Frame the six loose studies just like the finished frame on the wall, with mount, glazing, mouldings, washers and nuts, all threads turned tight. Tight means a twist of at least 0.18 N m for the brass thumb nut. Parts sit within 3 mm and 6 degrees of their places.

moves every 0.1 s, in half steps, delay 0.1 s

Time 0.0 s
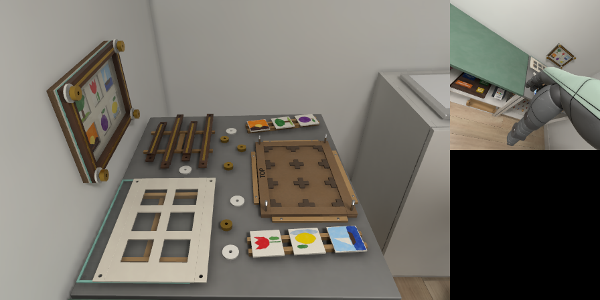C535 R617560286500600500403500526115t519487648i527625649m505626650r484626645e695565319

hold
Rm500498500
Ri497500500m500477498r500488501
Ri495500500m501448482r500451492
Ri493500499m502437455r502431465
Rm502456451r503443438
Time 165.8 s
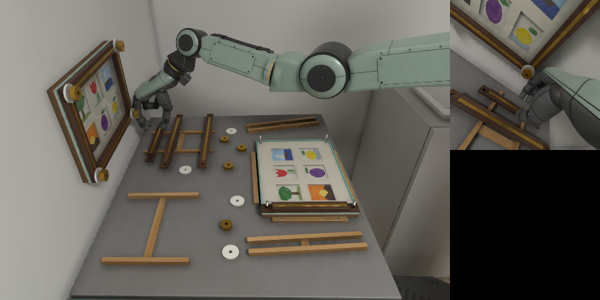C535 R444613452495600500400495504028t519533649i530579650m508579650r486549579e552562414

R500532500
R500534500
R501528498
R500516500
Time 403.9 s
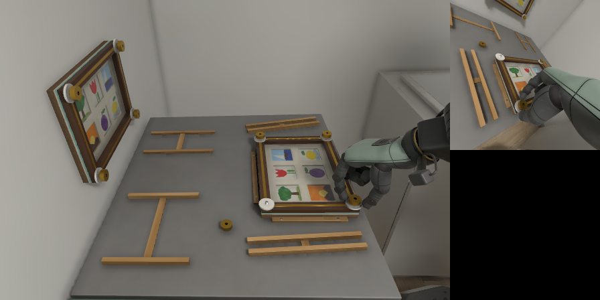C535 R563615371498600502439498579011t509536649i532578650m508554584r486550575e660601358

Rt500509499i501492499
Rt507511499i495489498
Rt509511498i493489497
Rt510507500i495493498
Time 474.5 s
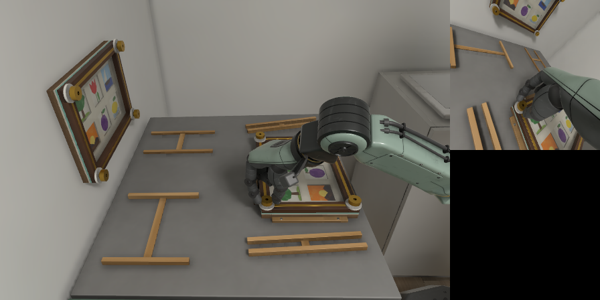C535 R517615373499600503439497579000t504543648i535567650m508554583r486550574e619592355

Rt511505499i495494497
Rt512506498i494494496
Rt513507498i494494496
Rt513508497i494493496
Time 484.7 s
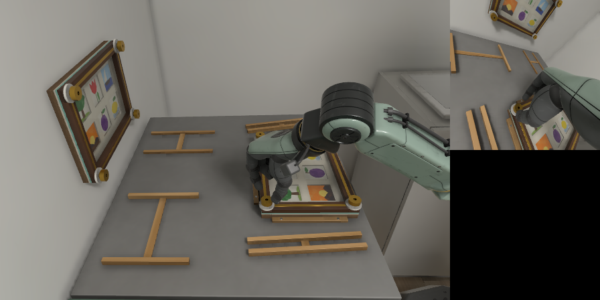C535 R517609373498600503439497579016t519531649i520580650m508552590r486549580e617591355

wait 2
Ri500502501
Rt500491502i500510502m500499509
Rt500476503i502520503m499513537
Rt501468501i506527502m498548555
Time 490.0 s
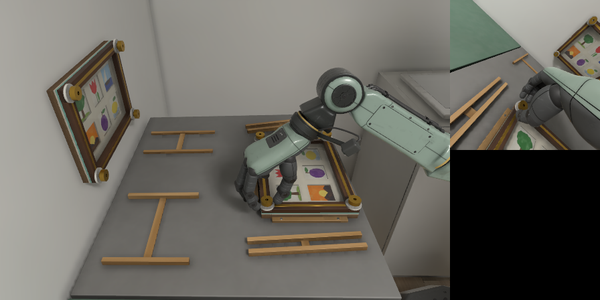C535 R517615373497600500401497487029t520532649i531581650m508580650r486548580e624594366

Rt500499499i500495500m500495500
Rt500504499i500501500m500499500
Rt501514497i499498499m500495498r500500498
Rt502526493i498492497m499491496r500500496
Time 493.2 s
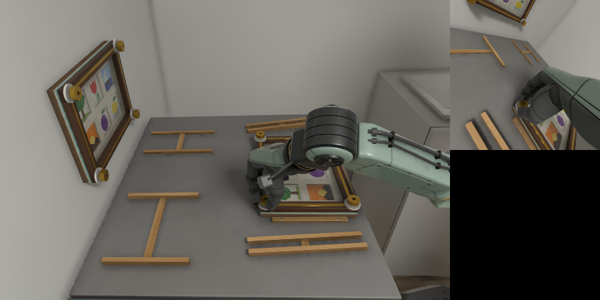C535 R516615373499600503460497591015t518539649i531571650m508575651r486552568e614589353

hold
Rt504511497i499496498m500493497
Rt500500499i499500500m500501500
Rt500499500i500501500
Rm500501500
R502500501t500499500i500501500m500501500
Rm500502500
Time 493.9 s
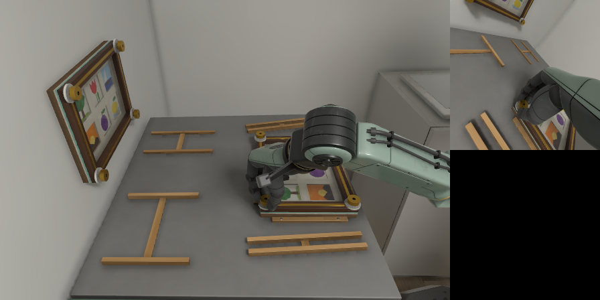C535 R516615373499600503461497592019t518537649i532573650m508576651r486552568e613589353

Rt500495500i499505500m500505500r500500501
Rt501493500i499510500m500507500r500498505
Ri499510500m500505500r500499506
Rt501497500i500505500m500502499r500499506
Rt501499500i500500499r500499506
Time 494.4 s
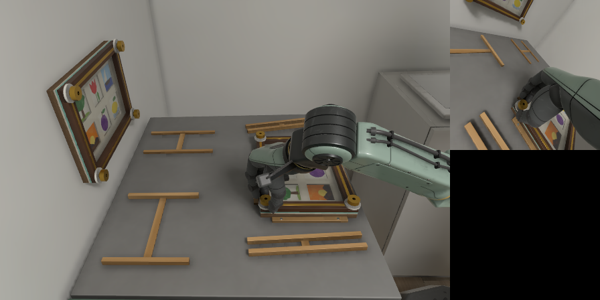C535 R517615374499600503461497592033t518530649i531583650m508583651r486551572e613589353

Ri500498500r500498505
Rr500498504
Rm500499500r500499502
hold
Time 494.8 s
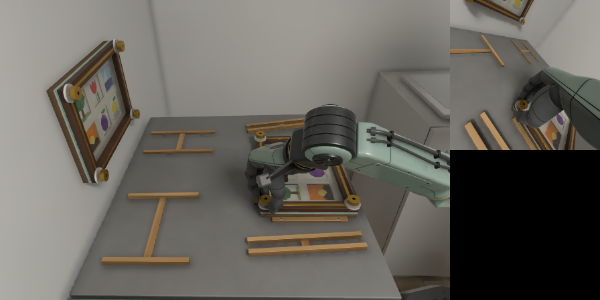C535 R517615374499600503460497592034t519530649i531582650m508583650r486548579e613589353

hold
R500492500
R500486500500496500500
R498484499500480500500
R500486500500464500500
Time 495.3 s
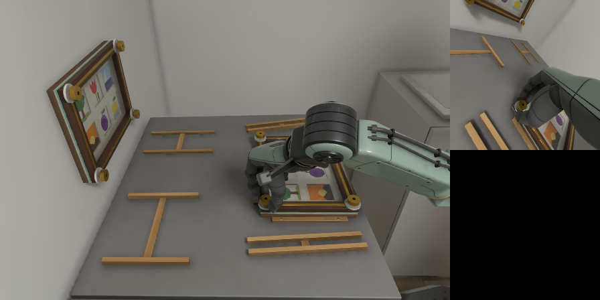C535 R516614373499600503460497592034t519530649i531582650m508582650r486548580e613589353

R502492501500450500500
R502498501500440500500
R500500500499436502500
R499500502499436502500
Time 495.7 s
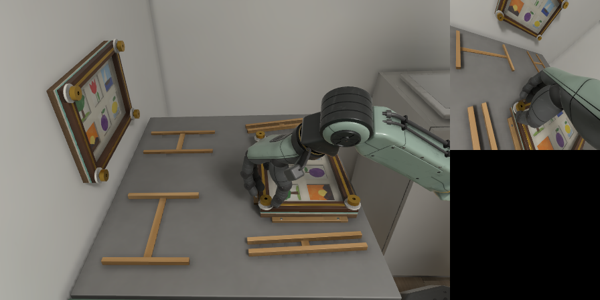C535 R516612373499600502429497571033t519530649i531582650m508582650r486548580e619592356

R499500502498436499500
R500500500497436501500
R500502500499436502500
R501502503499438502500
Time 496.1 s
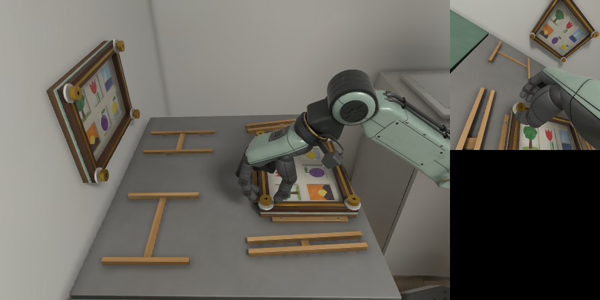C535 R516612373498600501406498534033t519530649i531582650m508582650r486548580e624594361

R499506502499450502500
R499514502498464499500
R500516500498480499500
R500512500
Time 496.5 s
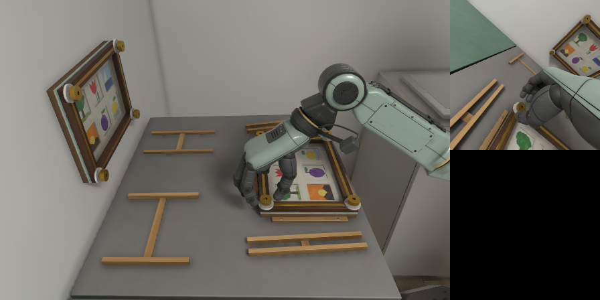C535 R516613374497600500401497490033t519530649i531582650m508582650r486548580e623593366

R502506501
hold
R500500500500500500500
hold
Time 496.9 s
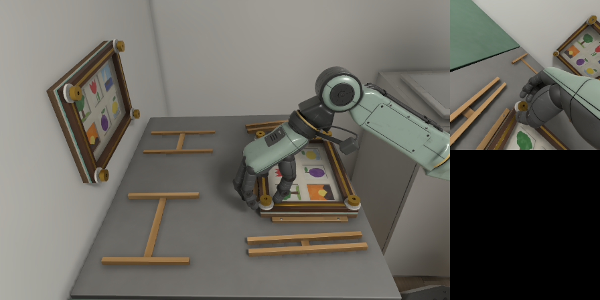C535 R516615374497600500401497487033t519530649i531582650m508582650r486548580e624594366

Rt500502500i500498500m500499500
Rt500506500i500495500m500495500
Rt500509500i500492500m500492500
Rt500510500i500493500m500490500
Rt500499500i500495500m500495500
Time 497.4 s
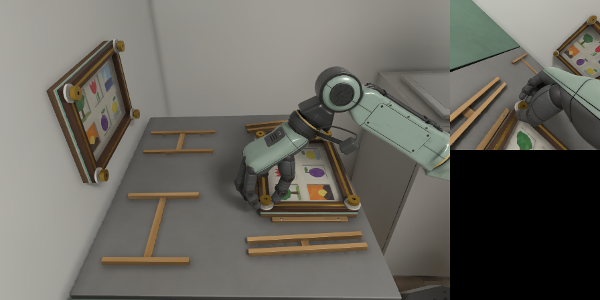C535 R516615374497600500401497487022t519534649i531576650m508576650r486548580e624594366

Rt500501499m500499500
Rt501514496i499496498m500496497r500500499
Rt502525493i498491497m499491496r500500496
R500500500t503531489i498489496m499488495
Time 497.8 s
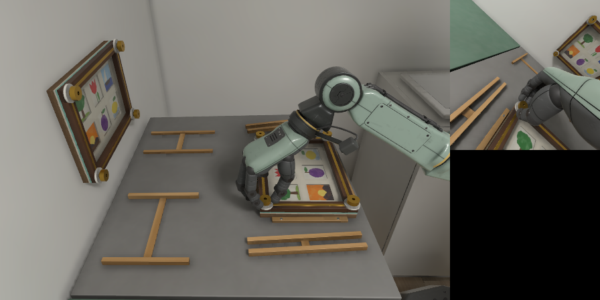C535 R516615374497600500401497487017t519536649i530571649m508573649r486548579e624594366

Rt503533487i498486495m499486494r500500496
Rm499485493r500500497
Rt503531488i498487495r500500497
Rt502530489m500486494r500501497
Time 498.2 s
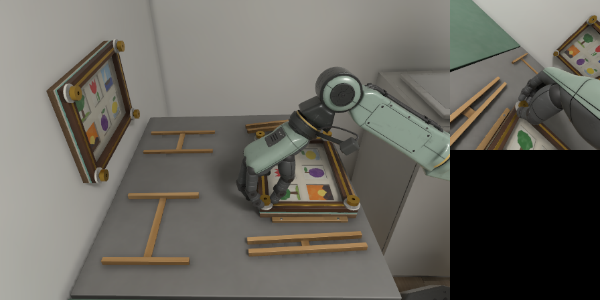C535 R516615373497600500401497487014t520539649i530571649m507573649r487548574e624594366

Rt502528490i498489496m500487495r500501497
R499500502500508500500t502527490r500501497
R499500502500516500500t502526491i498490497m500488495r500501497
R499500502500528500500t502525491
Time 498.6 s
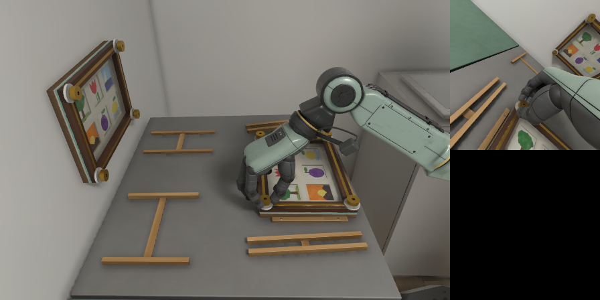C535 R516615374497600499401497489015t520538649i530571649m508573650r486549570e624594366

R499500502500538500500t502524492i499491497m499488495r500501498
R499502502500542500500t503523492i499492497r500502499
R499502502502542501500t504522493i499493497
R499500502503544499500m500488495
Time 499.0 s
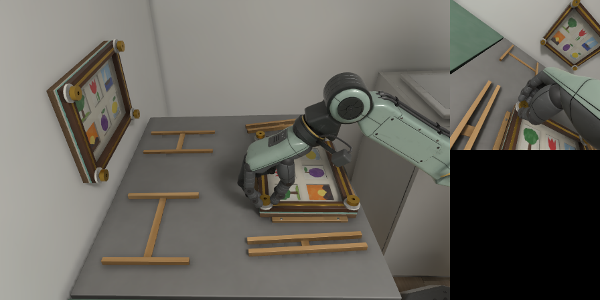C535 R516615373497600500401497515014t516538648i531570649m508574650r486551568e626594363

R499500502501544498500
R499500502500544500500t508521493
R501500503500544500500
R501500503500544500500t511522493m499487494
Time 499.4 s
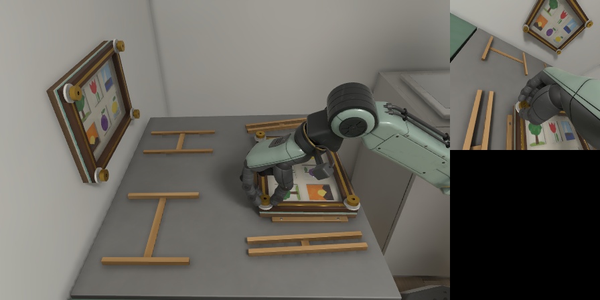C535 R516615373497600501414497550013t514539648i531569649m509574650r486552568e625594359

R501500503501546498500
R501500503501546498500
R501500503501544498500t512523493
R502500504498544499500
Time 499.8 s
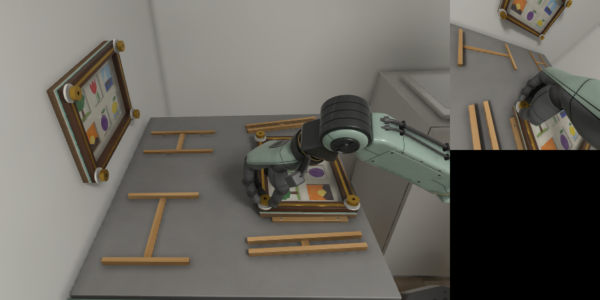C535 R516615374498600502435497576013t514539648i531569649m509574650r486552568e620592356

R502500504498542499500
R502500504501532498500t513523493
R502500504501522498500
Rt514523492
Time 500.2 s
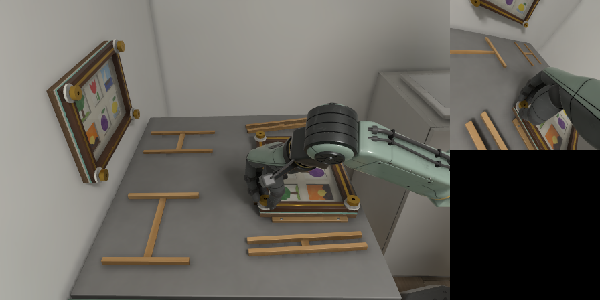C535 R516615374498600503457497590013t514539648i531569649m509574650r486552568e614590354

hold
Rt516523493
R502500504500504500500
hold
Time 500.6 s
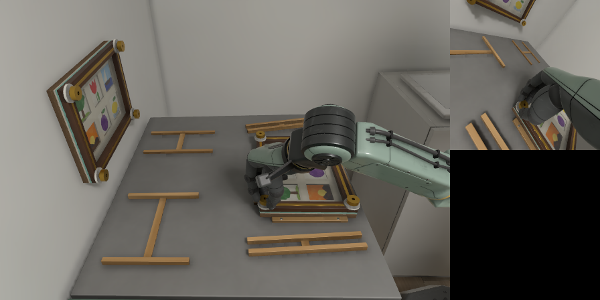C535 R516615374498600503459497591013t514539648i532569649m509574650r486552568e613589353

hold
R500500500500500500500
Rt515523492i497493497
hold
hold
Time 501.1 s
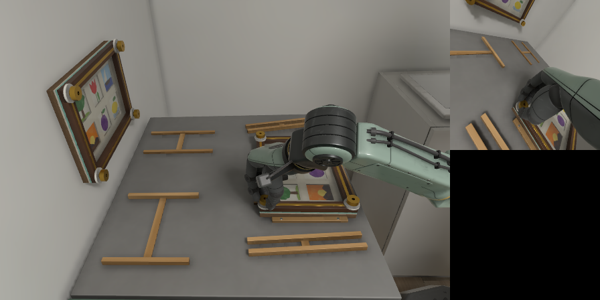C535 R516615374498600503460497591014t516539648i531570649m509574650r486552568e614589353

R500500500500500500500
hold
hold
hold
